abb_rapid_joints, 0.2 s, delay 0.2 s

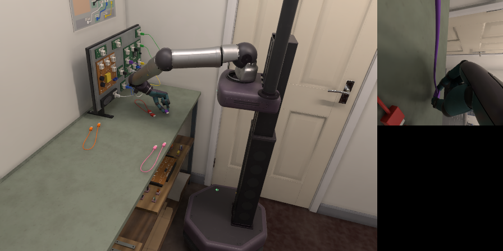R joints -12 96 -51 57 -147 -95 -91, 447 -119 876, -50 40 -76, -66 -75 4, 5, tips 15 33 124, 15 62 126, 6 44 70, -10 40 61, -21 39 56. Torso joints 866. Base. Camera 120 1258 1667, 11 -84 -53, -98 -17 7
MoveAbsJ [-12.4,95.9,-50.7,57.0,-146.7,-94.7,-91.0], vmax, fine, tool0;
g_MoveTo 4.6;
Set_thumb [14.9,33.3,124.3];
Set_index [15.2,62.3,125.7];
Set_middle [6.4,43.6,70.2];
Set_ring [-9.6,39.8,61.5];
Set_little [-20.7,38.8,55.8];
Set_torso [865.8];
Set_base [0.0,0.0,0.0];

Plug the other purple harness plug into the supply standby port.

MoveAbsJ [-13.1,94.4,-51.2,58.5,-147.3,-95.1,-91.8], vmax, fine, tool0;
g_MoveTo 0.0;
Set_thumb [15.7,39.1,122.7];
Set_index [15.8,56.9,124.3];
Set_middle [6.5,44.6,66.9];
Set_ring [-9.6,40.8,60.0];
Set_little [-21.0,40.6,53.6];
